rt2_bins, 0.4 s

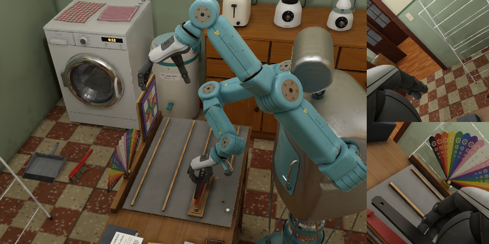R 428 -66 103, 3 -5 -100, 94 -33 4, 18, tips 15 30 124, 23 63 125, 7 63 125. L 534 51 636, 0 0 -100, -100 0 0, 96, tips 15 12 123, 21 -106 124, 4 -106 125. Base. Camera 574 945 1225, -7 -77 -63, -99 12 -4

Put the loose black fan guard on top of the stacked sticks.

0 129 129 127 128 128 127 248 128 128 128 128 128 128 128 128 128 128 128 128 128 128 128 0 128 128 128 128 128 128 128 128 128 128 128 128
